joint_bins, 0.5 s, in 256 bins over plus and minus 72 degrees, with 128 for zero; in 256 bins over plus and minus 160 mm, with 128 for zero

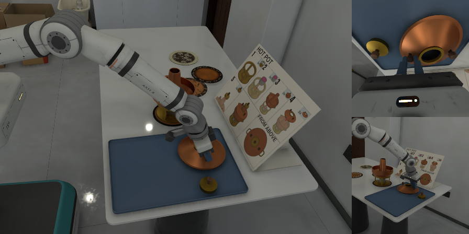R joints 15 65 62 13 33 -29, 817 -177 53, 37 3 -93, -8 100 0, 17. Torso joints 495. Camera 578 -790 771, 14 74 -65, 99 -14 6

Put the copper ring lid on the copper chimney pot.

127 112 132 124 140 134 0 128
